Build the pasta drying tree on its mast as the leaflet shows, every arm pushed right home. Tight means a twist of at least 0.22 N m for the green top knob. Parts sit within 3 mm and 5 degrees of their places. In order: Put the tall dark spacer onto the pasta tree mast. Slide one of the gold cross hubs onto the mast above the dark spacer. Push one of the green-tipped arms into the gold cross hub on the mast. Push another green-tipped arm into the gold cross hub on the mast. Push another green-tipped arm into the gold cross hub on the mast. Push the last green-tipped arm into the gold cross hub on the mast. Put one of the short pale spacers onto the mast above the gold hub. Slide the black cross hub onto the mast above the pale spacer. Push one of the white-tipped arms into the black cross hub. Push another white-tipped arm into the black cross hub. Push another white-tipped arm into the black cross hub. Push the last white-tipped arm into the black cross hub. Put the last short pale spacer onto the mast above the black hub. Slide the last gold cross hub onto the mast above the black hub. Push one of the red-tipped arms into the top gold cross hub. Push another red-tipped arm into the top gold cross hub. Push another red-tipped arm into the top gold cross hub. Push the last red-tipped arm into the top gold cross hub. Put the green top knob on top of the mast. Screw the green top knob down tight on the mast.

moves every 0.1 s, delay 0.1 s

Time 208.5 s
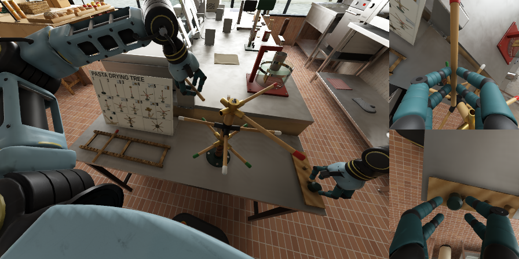C551 R620630287500600500499500600040t519472631i519528631m481528631r481472631e622549214 L502565353531590530580458543005t518510630i519489630m481489630r481510631e412531316

L530496493
L516502492502498498500
hold
L501501497
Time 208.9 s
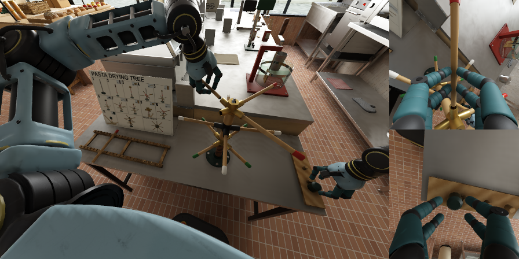C551 R620630287500600500499500600040t519472631i519528631m481528631r481472631e622550214 L510564351532589533577455546005t518510630i519489630m481489630r481510631e418529318

hold
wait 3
L498499499
hold
hold
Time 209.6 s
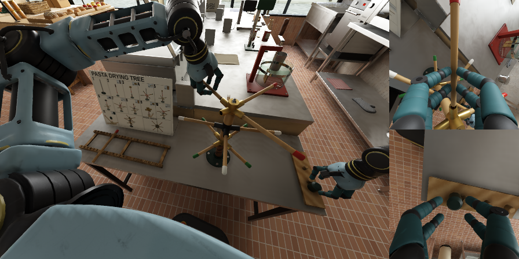C551 R620630287500600500499500600040t519472631i519528631m481528631r481472631e622550214 L510564350532589533577455546005t518510630i519489630m481489630r481510631e418529318

hold
L499500499
L499501498
L500502497
L501502496
L502501495
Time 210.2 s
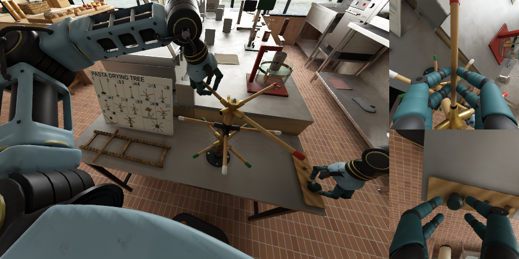C551 R620630287500600500499500600040t519472631i519528631m481528631r481472631e622550214 L510564350532589533577455546005t518510630i519489630m481489630r481510631e418529318

L503500494
L503500493
L503500493
L503500493
